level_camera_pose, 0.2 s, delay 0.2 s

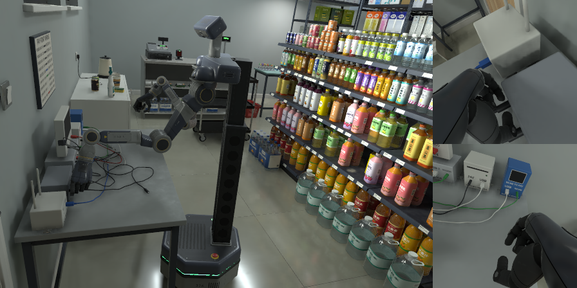R -412 592 1889, 2 94 -34, -100 0 -5, 10, tips 17 29 106, 18 65 108, 7 44 74, -10 40 66, -22 39 60. L -525 720 1123, -31 95 9, -25 -17 95, 11, tips 18 -29 106, 18 -65 108, 6 -45 69, -10 -42 60, -22 -40 55. Base. Camera 752, 4 37 93, 99 -10 0
R397648722502594466400500495010t500500500i500500500m500500500r500500500l500500500 L369680531469595509475483595011t500500500i500500500m500500500r500500500l500500500 B500500500

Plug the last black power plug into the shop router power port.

L372675532469595509475483595010t500501500m500501504r500502504l500500503
